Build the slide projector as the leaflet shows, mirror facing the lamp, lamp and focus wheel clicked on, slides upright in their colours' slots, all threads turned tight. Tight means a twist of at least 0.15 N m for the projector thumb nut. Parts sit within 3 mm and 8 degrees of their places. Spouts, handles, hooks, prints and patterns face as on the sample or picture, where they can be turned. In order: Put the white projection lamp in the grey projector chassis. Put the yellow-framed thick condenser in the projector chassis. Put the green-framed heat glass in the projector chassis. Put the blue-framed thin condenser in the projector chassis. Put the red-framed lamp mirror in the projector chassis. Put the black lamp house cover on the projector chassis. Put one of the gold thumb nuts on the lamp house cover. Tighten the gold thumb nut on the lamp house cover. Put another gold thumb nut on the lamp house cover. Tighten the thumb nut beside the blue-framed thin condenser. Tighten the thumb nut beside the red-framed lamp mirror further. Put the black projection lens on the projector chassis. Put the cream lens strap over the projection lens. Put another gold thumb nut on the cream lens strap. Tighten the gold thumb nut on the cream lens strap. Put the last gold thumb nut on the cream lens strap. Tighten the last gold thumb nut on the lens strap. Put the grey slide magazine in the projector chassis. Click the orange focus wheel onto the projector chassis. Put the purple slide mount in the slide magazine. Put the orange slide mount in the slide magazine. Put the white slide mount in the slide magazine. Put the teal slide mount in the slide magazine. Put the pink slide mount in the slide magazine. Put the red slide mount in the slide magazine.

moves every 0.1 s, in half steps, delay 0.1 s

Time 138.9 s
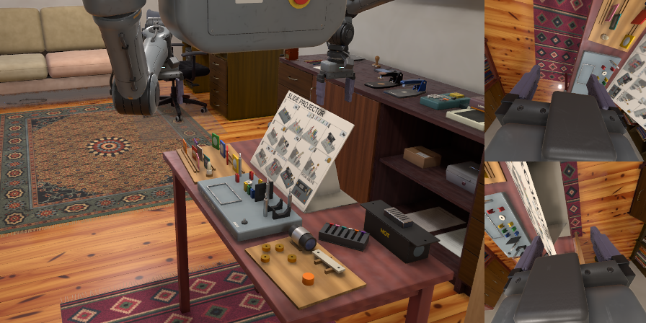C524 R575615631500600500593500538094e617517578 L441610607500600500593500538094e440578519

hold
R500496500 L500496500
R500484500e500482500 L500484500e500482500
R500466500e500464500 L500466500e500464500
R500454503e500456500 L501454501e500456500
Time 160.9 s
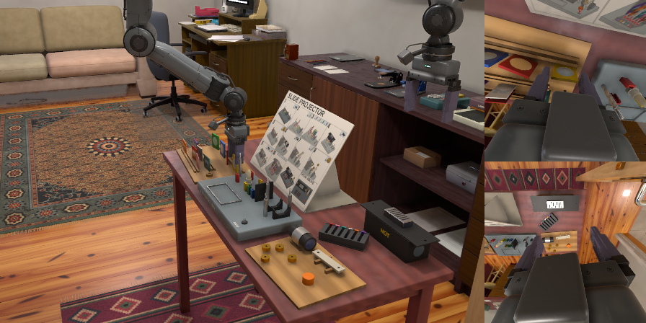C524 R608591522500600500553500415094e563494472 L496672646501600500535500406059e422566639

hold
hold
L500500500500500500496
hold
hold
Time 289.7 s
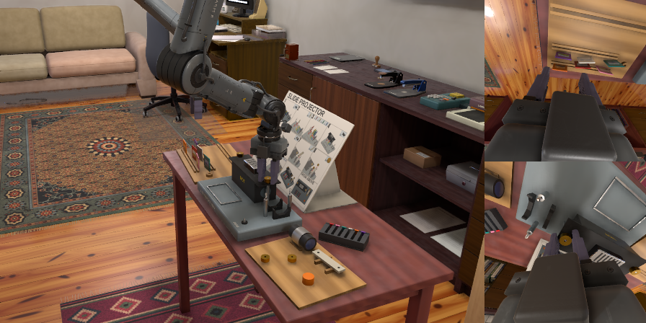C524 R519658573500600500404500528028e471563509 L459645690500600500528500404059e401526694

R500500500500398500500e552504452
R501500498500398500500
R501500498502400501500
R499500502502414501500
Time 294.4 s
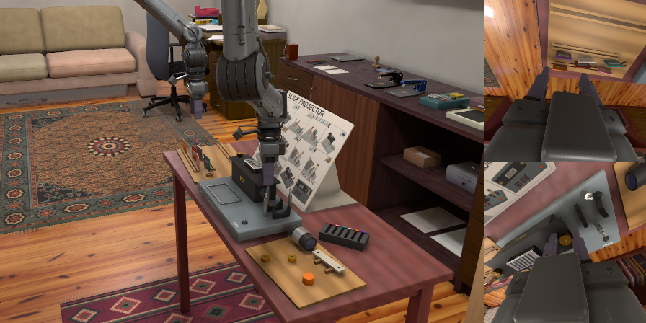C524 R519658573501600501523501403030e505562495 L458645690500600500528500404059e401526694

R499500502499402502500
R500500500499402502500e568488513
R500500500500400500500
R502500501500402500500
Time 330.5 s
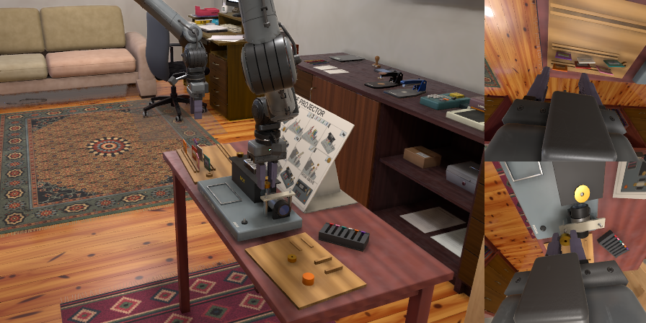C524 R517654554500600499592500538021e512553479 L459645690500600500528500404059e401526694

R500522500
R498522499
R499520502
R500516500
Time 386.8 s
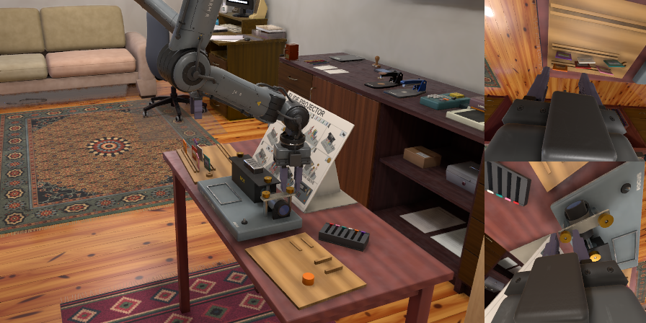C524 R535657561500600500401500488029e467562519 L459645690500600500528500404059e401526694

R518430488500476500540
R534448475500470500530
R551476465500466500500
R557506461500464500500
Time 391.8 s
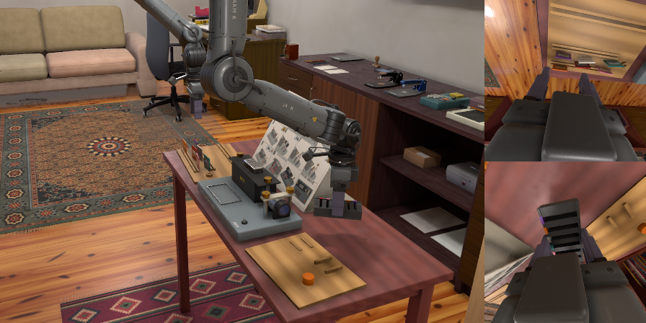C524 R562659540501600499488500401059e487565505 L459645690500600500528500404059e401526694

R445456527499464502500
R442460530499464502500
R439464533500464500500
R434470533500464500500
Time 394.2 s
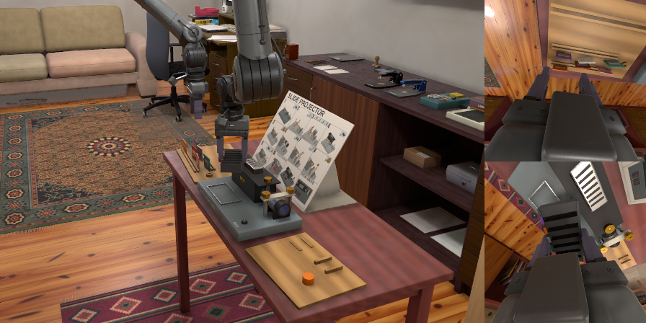C524 R492646582501600500600499499059e508563500 L459645690500600500528500404059e401526694

R477532525502464501500
R481542520500466500500
R485548515500466500500e528504548
R492554508500470500500e527502544
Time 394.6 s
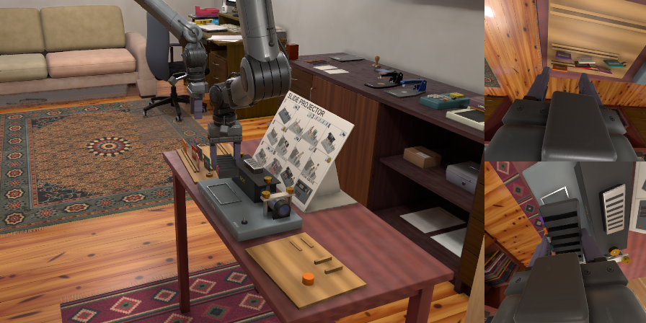C524 R488653587501600500597499522059e512564508 L459645690500600500528500404059e401526694

R499556502500478500500e517502537
R500550500e506502528
R500540500
R500524500500500500500
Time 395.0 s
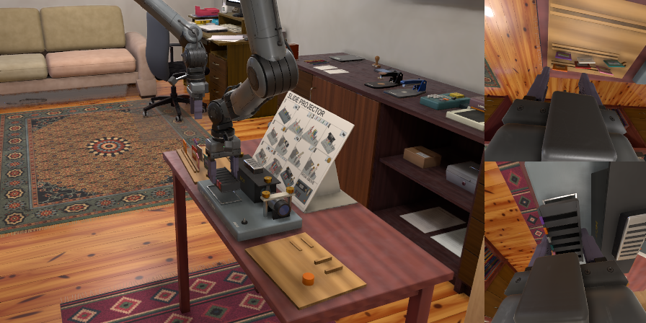C524 R487665588501600500592499538059e516565516 L459645690500600500528500404059e401526694

hold
hold
hold
R503504499500500494500
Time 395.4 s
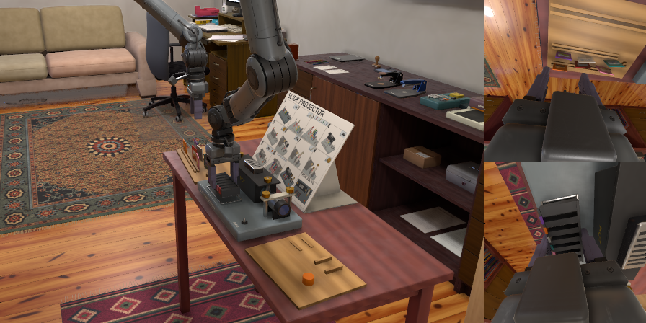C524 R487668588501600500592499538059e516565518 L459645690500600500528500404059e401526694

R505508498501500487500
R503512499501500487500
R500512500501500492500
R495508502
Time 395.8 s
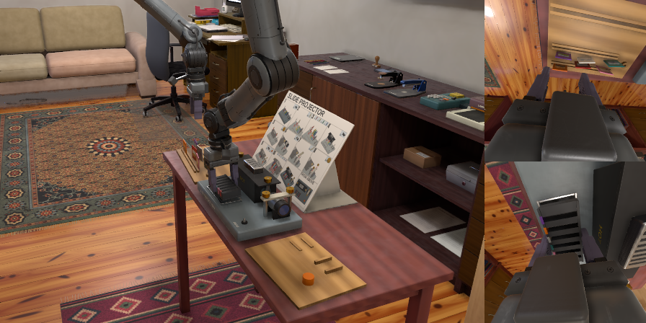C524 R487671588509600501592492538059e517565521 L459645690500600500528500404059e401526694

R492504503
R495504502500500504500
R497506501500500511500
R500508500499500513500
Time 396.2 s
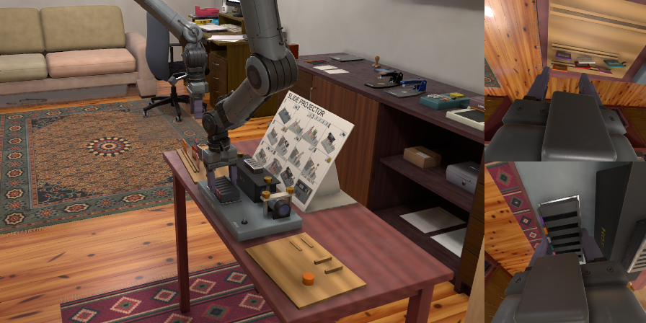C524 R487672588507600501592493538059e516565521 L459645690500600500528500404059e401526694

R500508500499500513500
R500506500
R500504500501500503500
hold
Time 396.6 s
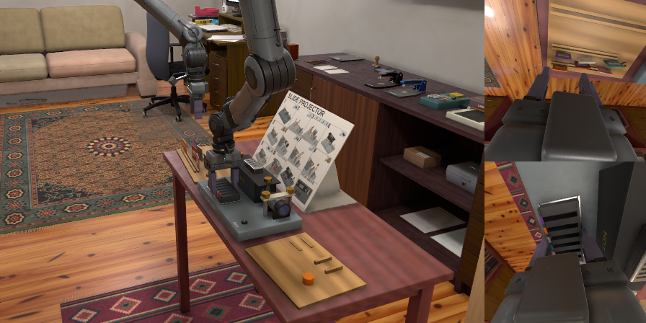C524 R487673588500600501592500538059e515565521 L459645690500600500528500404059e401526694

hold
R500500500500500500510
R500500500500500500508
hold
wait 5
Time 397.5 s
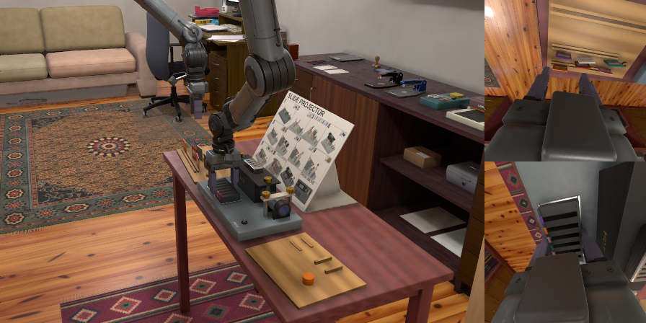C524 R487673588500600501593500538067e515565521 L459645690500600500528500404059e401526694

hold
hold
R503482499
R503458499500500500494
R505434489
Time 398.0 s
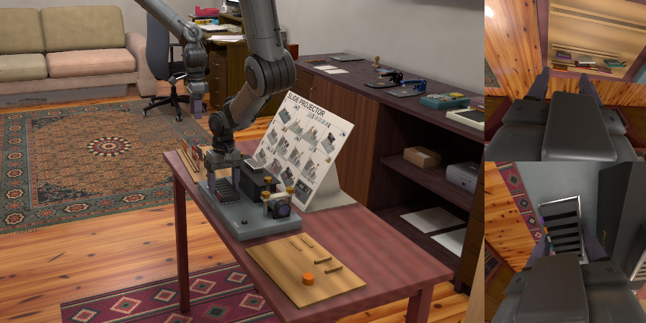C524 R487670588500600501592500538061e516565518 L458645690500600500528500404059e401526694

R511420479500500500494
R525422456
R536438435500500500494
R543460416
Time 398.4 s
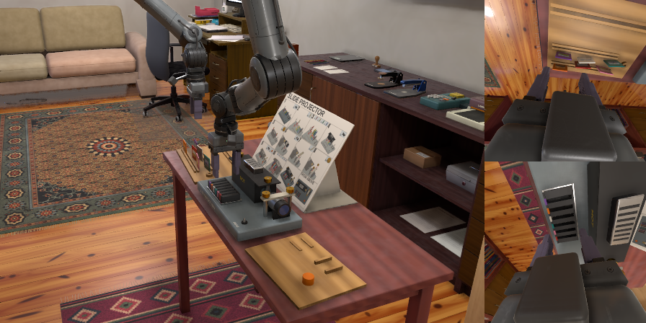C524 R489656583500600501592500538055e517563507 L459645690500600500528500404059e401526694

R546478409500500500494
R549492408
R549502408500500500497e543450433
R547508407e541448439
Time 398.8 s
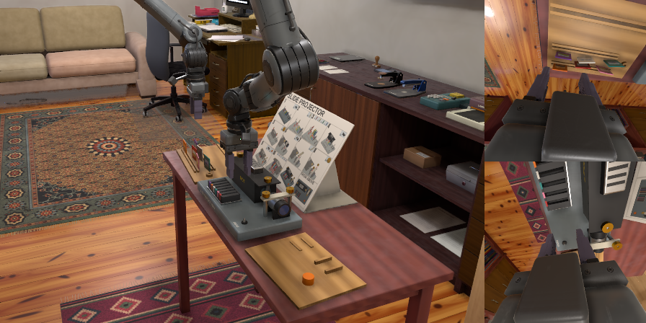C524 R499650564500600501592500538043e524555488 L459645690500600500528500404059e401526694

R549514408e534446445
R549518408e527448451
R548522410
R546524409
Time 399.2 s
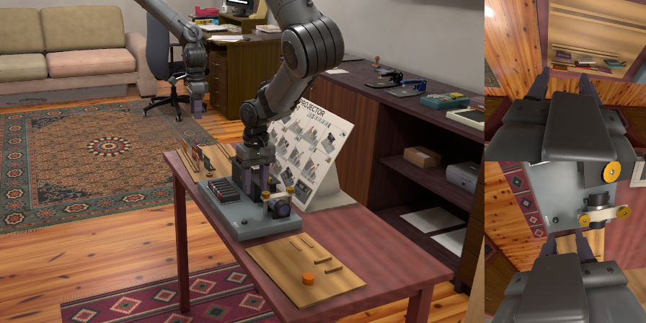C524 R511653541500600501592500538040e533540473 L459645690500600500528500404059e401526694

R546524409
R546524411498500499500
R546524411
R546526411
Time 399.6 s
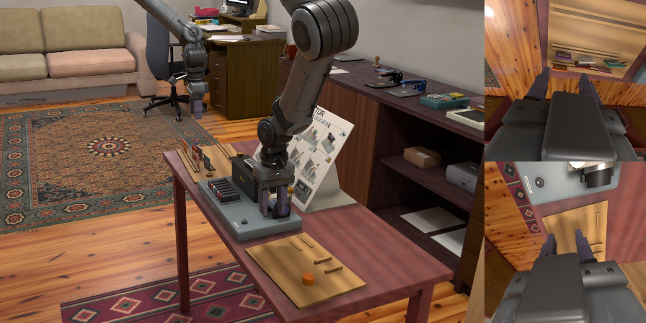C524 R521658523500600501592500538040e535534467 L459645690500600500528500404059e401526694

R548526410
R548526411
R545526413
R543532418
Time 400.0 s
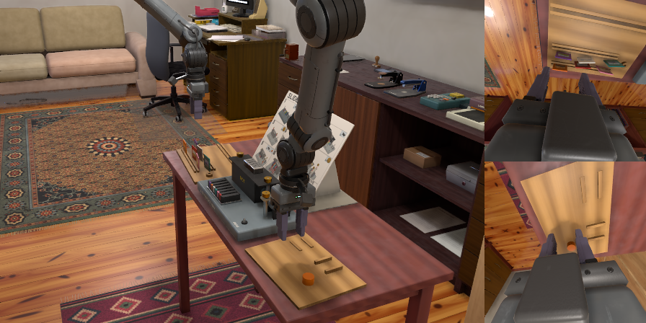C524 R532664501500600500592500538040e536527463 L459645690500600500528500404059e401526694

R537540427
R524540453
R511534479
R505520493
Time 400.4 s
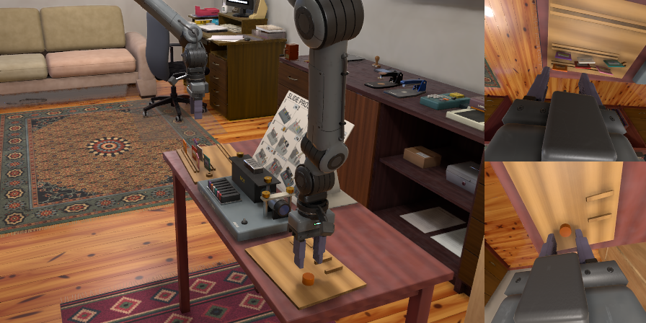C524 R539672488500600500592500538040e534531465 L459645690500600500528500404059e401526694

hold
R501500498
hold
R500502500
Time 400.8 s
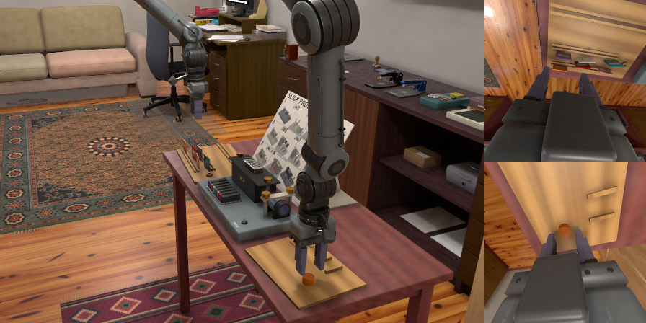C524 R539674487500600500592500538040e534532465 L459645690500600500528500404059e401526694

R497508501
R497518501
R497524501
R498526499
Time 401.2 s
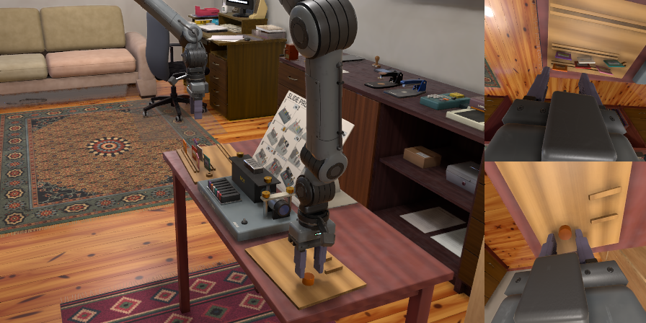C524 R539677487500600500592500538040e533533466 L459645690500600500528500404059e401526694

R500526500
R500522500
R500512500
hold
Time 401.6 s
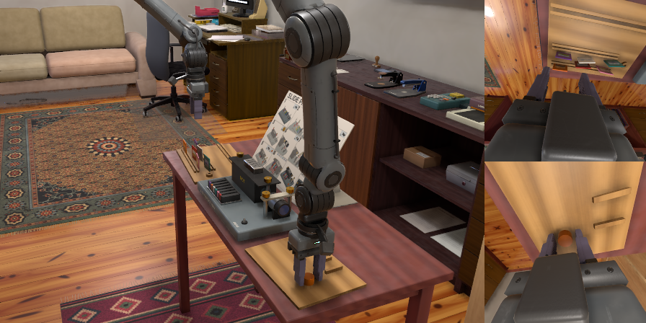C524 R539682487500600500592500538040e532538470 L459645690500600500528500404059e401526694

hold
R500500500497500501461
hold
R499500502500500500500
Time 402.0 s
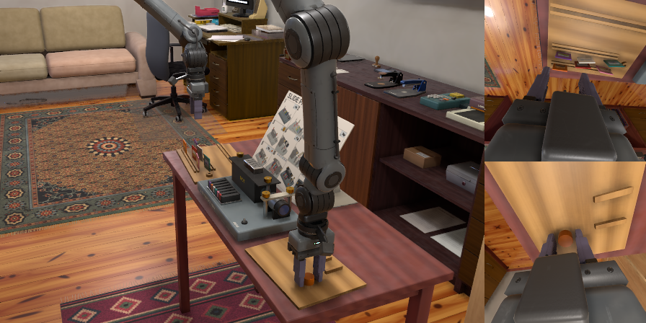C524 R539682487500600499592501538040e532539470 L459645690500600500528500404059e401526694

hold
hold
hold
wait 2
R499482502
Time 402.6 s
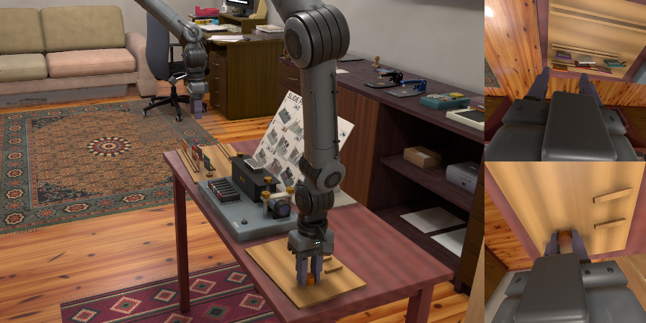C524 R539682487500600500592500538027e532539470 L459645690500600500528500404059e401526694

R495464507e517468479
R486448522
R472442547
R458450565
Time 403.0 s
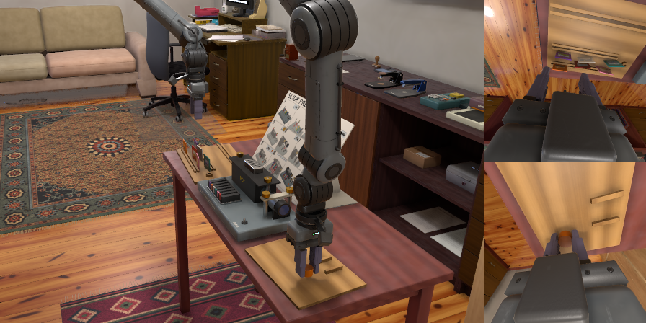C524 R537675489500600499592500538027e534533466 L459645690500600500528500404059e401526694

R451464577
R448476584500502500500
R446484584
R446488584
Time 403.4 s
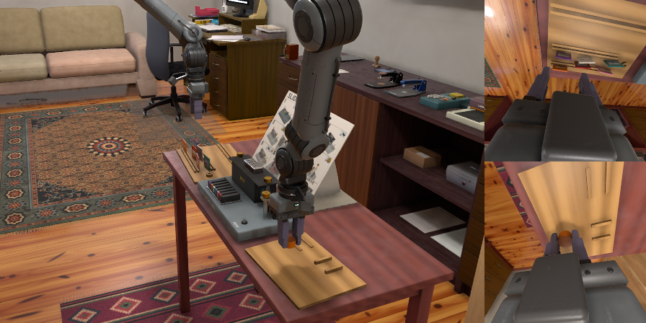C524 R526666508500600499593500538027e534533466 L459645690500600500528500404059e401526694

R448492584
R447494586
R448494584
R446492584e487540538
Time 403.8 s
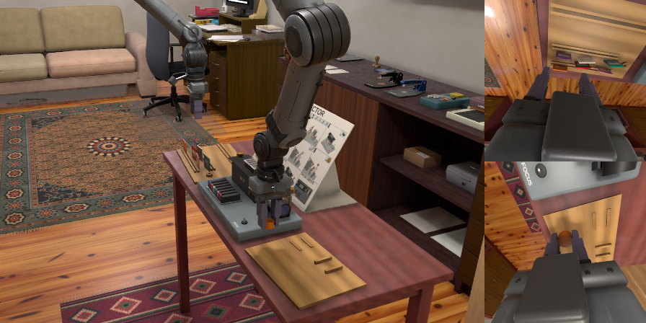C524 R514664526500600499593500538027e530541472 L459645690500600500528500404059e401526694

R449494581
R456502569
R466512551
R483520525
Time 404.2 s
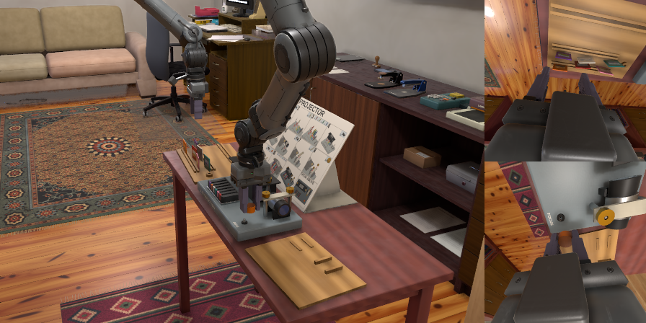C524 R504663541500600499593500538027e527548479 L459645690500600500528500404059e401526694

R496524509
R500518500
hold
hold
